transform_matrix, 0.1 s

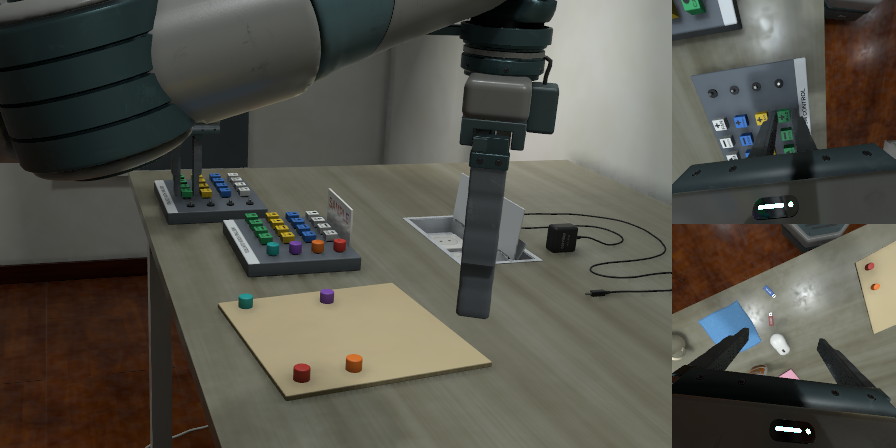R 673 -340 283, 0 0 -100, 29 96 0, 128. L 335 711 46, 0 1 -100, -97 -23 0, 26. Base. Camera 491 -1001 534, 9 95 -31, 100 -7 5
right matrix: -0.958 0.286 -0.001 0.673 0.286 0.958 0.001 -0.340 0.001 0.001 -1.000 0.283; gripper: 0.128
left matrix: 0.232 -0.973 0.000 0.335 -0.973 -0.232 0.006 0.711 -0.006 -0.001 -1.000 0.046; gripper: 0.026
base: 0.000 0.000 0.000

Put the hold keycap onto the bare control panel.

right matrix: -0.958 0.286 -0.001 0.673 0.286 0.958 0.002 -0.340 0.001 0.001 -1.000 0.283
left matrix: 0.232 -0.973 -0.002 0.336 -0.973 -0.232 0.005 0.711 -0.005 0.001 -1.000 0.046; gripper: 0.037
